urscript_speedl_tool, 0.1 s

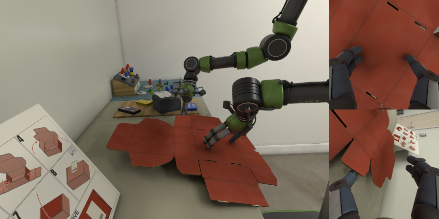R 38 299 795, -41 34 -84, -15 -94 -31, 100, tips 0 -60 146, 12 58 147, -12 58 147. L 177 372 637, -41 84 37, 86 21 47, 101, tips 0 59 146, 12 -58 147, -12 -59 146. Base. Camera 399, -2 35 94, 100 6 0

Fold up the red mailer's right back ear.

speedl(in_tool([0.080, 0.120, 0.079, 0.00, 0.00, 0.00]), a=5) # right
rq_move(53) # right
set_thumb([0.000, 0.000, 0.000]) # right
set_index([0.000, 0.000, 0.000]) # right
set_middle([0.000, 0.000, 0.000]) # right
speedl(in_tool([0.000, 0.000, 0.000, 0.00, 0.00, 0.00]), a=5) # left
rq_move(59) # left
set_thumb([0.000, 0.000, 0.000]) # left
set_index([0.000, 0.000, 0.000]) # left
set_middle([0.000, 0.011, 0.007]) # left
set_base([0.000, 0.000, 0.00])
